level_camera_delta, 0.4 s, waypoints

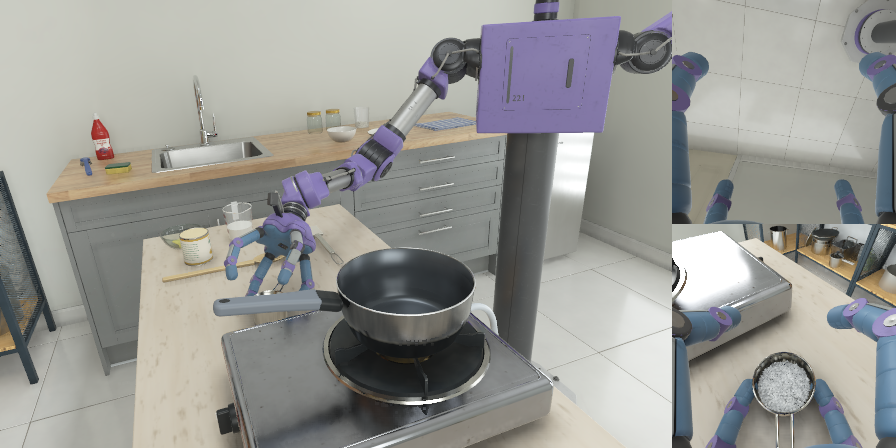R -164 455 796, -24 45 -86, -59 63 50, 110, tips 0 -73 179, 73 0 179, 3 57 181, -57 -3 181. L 1126 50 860, 0 100 0, -97 0 26, 195, tips 0 110 179, 110 0 179, 0 -110 179, -110 0 179. Camera 531, -2 38 93, 100 6 0

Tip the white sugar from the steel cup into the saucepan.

R500476501500500500485t500500500i500500500m495491498r510504498 L500500500
